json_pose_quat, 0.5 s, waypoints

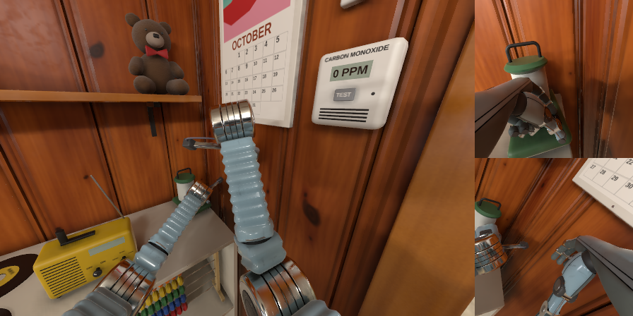R 571 83 277, 0 0 -100, 100 0 0, 108, tips 16 23 126, 25 155 127, 7 155 127, -11 156 122, -28 156 103. L 770 282 52, 41 -31 -86, -60 -80 1, 20, tips 17 -60 128, 15 -122 130, 6 -71 79, -9 -63 71, -21 -60 62. Camera 138 15 491, 93 15 -32, 16 -99 0
{"right": {"position": [0.571, 0.083, 0.277], "rotation": [0.000, 0.707, 0.707, 0.000], "gripper": 0.108, "thumb": [0.016, 0.023, 0.126], "index": [0.025, 0.155, 0.127], "middle": [0.007, 0.155, 0.127], "ring": [-0.011, 0.156, 0.122], "little": [-0.028, 0.156, 0.103]}, "left": {"position": [0.770, 0.282, 0.052], "rotation": [0.087, 0.915, -0.301, 0.254], "gripper": 0.020, "thumb": [0.017, -0.060, 0.128], "index": [0.015, -0.122, 0.130], "middle": [0.006, -0.071, 0.079], "ring": [-0.009, -0.063, 0.071], "little": [-0.021, -0.060, 0.062]}}

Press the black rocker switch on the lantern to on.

{"right": {"position": [0.572, 0.084, 0.277]}, "left": {"position": [0.716, 0.280, 0.110], "rotation": [0.092, 0.916, -0.300, 0.251], "gripper": 0.019, "thumb": [0.016, -0.060, 0.128], "index": [0.016, -0.119, 0.128], "middle": [0.007, -0.070, 0.080], "ring": [-0.010, -0.063, 0.072], "little": [-0.020, -0.061, 0.062]}}
